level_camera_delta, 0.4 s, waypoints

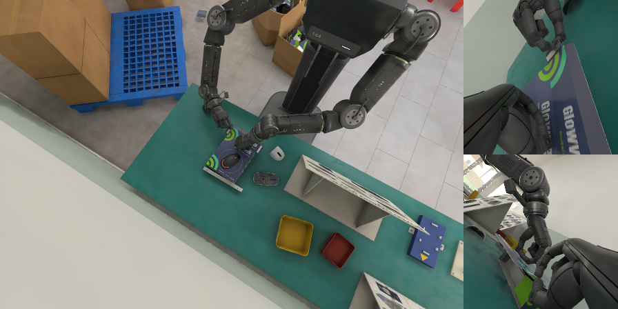R -21 946 420, 31 70 -65, 30 -72 -63, 0, tips 16 32 91, 19 44 93, 6 38 53, -8 35 47, -18 35 43. L 41 954 323, -3 94 -34, 100 1 -8, 0, tips 15 -32 89, 17 -41 89, 5 -38 53, -8 -36 47, -19 -35 43. Base. Camera 1776, -1 95 30, 100 1 0

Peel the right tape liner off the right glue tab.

R480491513500500500500t500509495i498491494m500500501r499501499l500500500 L501509499500500499500t501492497i501506497m500500500r500500500l500500500 B500500500
